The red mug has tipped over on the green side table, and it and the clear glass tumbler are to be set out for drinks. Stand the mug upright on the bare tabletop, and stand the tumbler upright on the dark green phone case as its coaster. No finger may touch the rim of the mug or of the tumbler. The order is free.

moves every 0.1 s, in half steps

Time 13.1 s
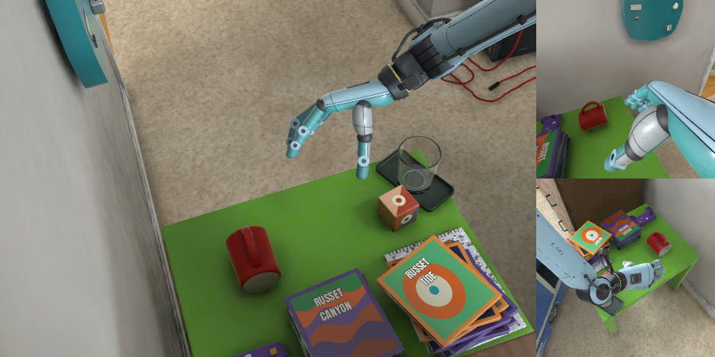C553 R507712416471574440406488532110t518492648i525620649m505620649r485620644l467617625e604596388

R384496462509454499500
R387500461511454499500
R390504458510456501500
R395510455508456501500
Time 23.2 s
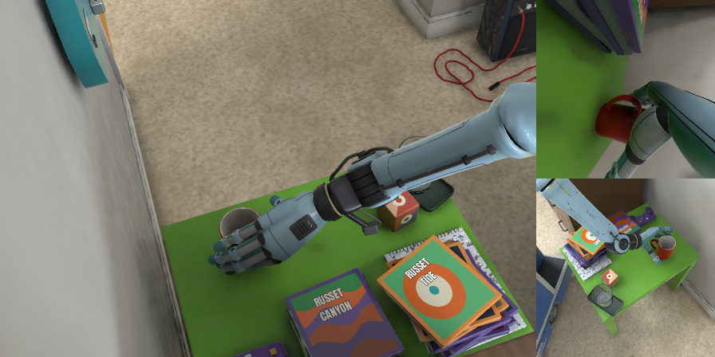C553 R474736394432558545445500416114t512473640i526630646m504631649r483643639l463630618e592621357

Rt500499500
Rt500497499i500503499
R503496497
R514484490
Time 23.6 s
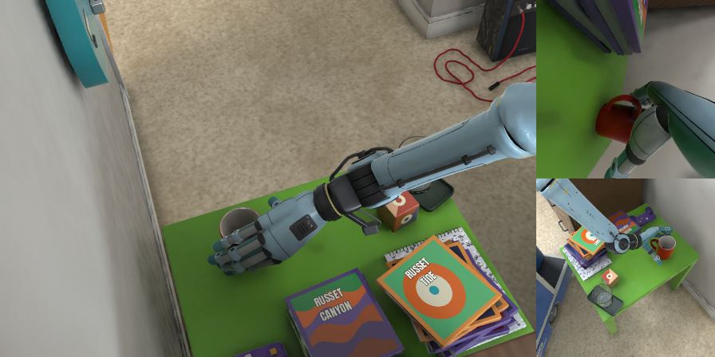C553 R474736394432558545445500416114t512476642i526632645m504631649r483643639l463630618e592621357

R530468480
R546450469
R559436460
R565424456
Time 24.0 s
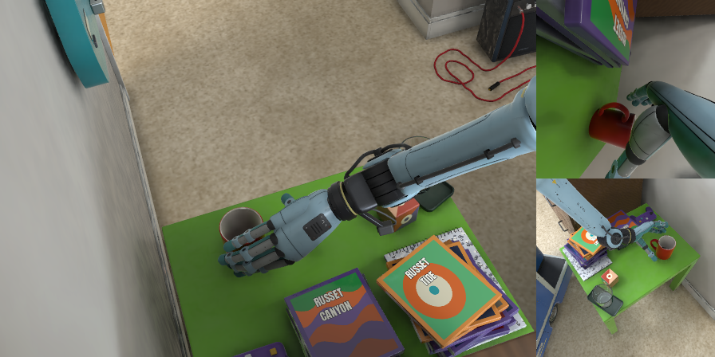C553 R481728389431557545445500416114t512472640i526633645m504631649r483643639l463630618e598612353

R567418457
R564412458
R559412460
R549420467
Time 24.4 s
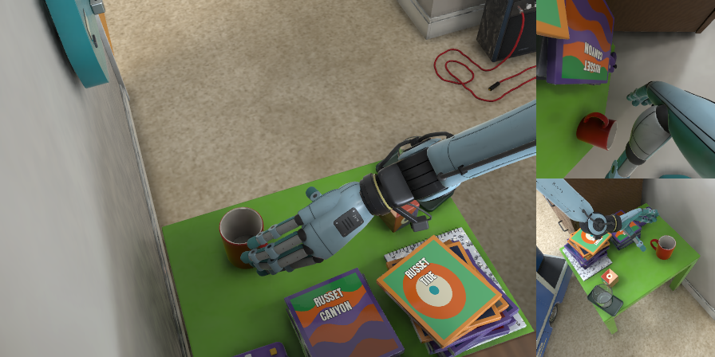C553 R492713382431557545445499416114t512472640i526633645m504631649r483643639l463630618e609597346

R537438476
R521462486
hold
hold
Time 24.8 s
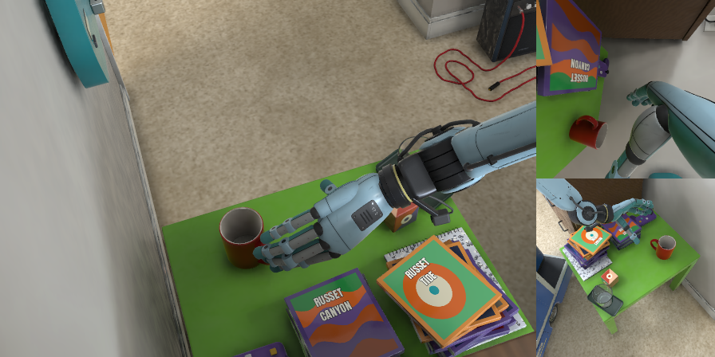C553 R497705379431557545445500416114t512472640i526633645m504631649r483643639l463630618e615590343

hold
hold
hold
hold
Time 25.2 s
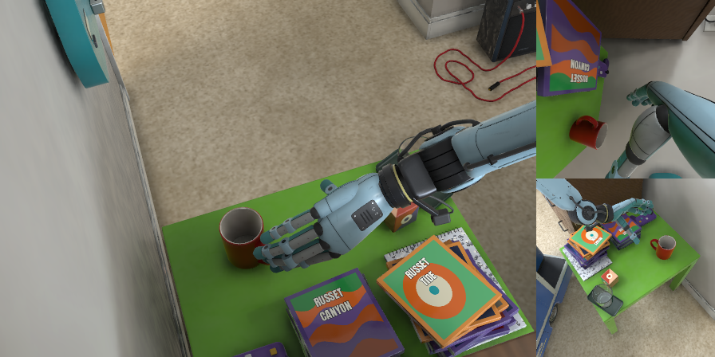C553 R497705379432558545445500416114t512472640i526633645m504631649r483643639l463630618e615590343

hold
hold
hold
hold
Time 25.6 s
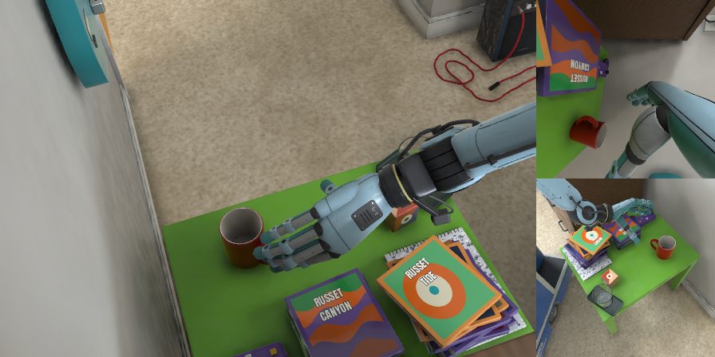C553 R497705379432558545445500416114t512472640i526633645m504631649r483643639l463630618e615589343

done
